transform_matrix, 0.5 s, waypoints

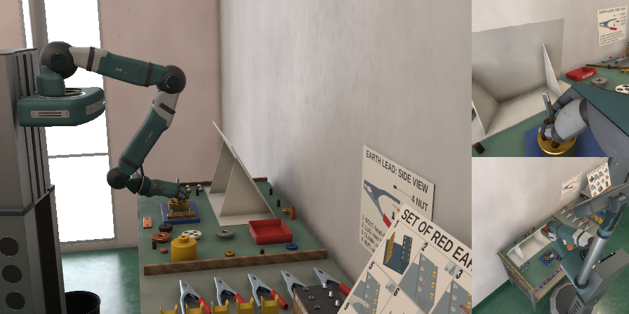R 395 145 69, 43 71 -55, 87 -49 5, 6, tips 15 32 124, 15 62 125, 7 43 70. Base. Camera 670 -1696 685, -5 97 -25, 100 5 -1
matrix: 0.231 0.871 0.434 0.395 0.500 -0.489 0.715 0.145 0.835 0.052 -0.548 0.069; gripper: 0.006; thumb: 0.015 0.032 0.124; index: 0.015 0.062 0.125; middle: 0.007 0.043 0.070
base: 0.000 0.000 0.000

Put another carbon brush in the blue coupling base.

matrix: 0.231 0.871 0.434 0.394 0.500 -0.489 0.715 0.145 0.835 0.052 -0.548 0.131; gripper: 0.007; middle: 0.006 0.043 0.074
